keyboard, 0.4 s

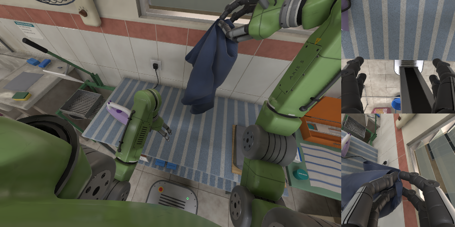R 165 168 433, -50 44 74, 25 -75 61, 0, tips 17 -4 146, 18 10 145, -18 9 148, -18 -7 147. L -79 594 280, 0 100 0, 96 0 -27, 126, tips 18 74 147, 18 -74 147, -18 -74 147, -18 74 147. Base. Camera 1635, 0 83 55, 100 0 0

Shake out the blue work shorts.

R> ring 0 -1 1
